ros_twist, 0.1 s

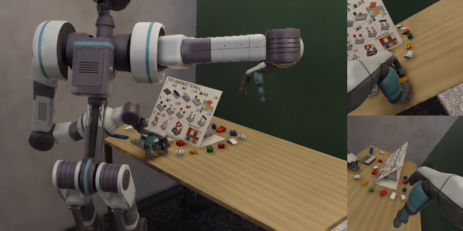R 424 -593 273, -10 8 -99, 78 63 -3, 119, tips 21 -14 152, 30 130 154, 6 130 155. L 265 -171 0, -14 -6 -99, -75 66 6, 16, tips 24 -34 133, 25 -86 135, 8 -54 92. Base. Camera -1552 -538 826, 94 15 -32, 16 -99 0

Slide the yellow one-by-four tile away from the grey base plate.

right_twist: {linear: {x: 0.000, y: 0.000, z: 0.000}, angular: {x: 0.00, y: 0.00, z: 0.00}}
right_gripper: {position: 0.119}
right_thumb: {thumb_x: 0.000, thumb_y: 0.000, thumb_z: 0.000}
right_index: {index_x: 0.000, index_y: 0.000, index_z: 0.000}
right_middle: {middle_x: 0.000, middle_y: 0.000, middle_z: 0.000}
left_twist: {linear: {x: -0.002, y: -0.001, z: 0.011}, angular: {x: 0.00, y: 0.00, z: 0.00}}
left_gripper: {position: 0.020}
left_thumb: {thumb_x: -0.001, thumb_y: 0.048, thumb_z: -0.006}
left_index: {index_x: -0.010, index_y: -0.038, index_z: 0.001}
left_middle: {middle_x: 0.000, middle_y: 0.000, middle_z: 0.000}
cmd_vel: {linear: {x: 0.000, y: 0.000}, angular: {z: 0.00}}
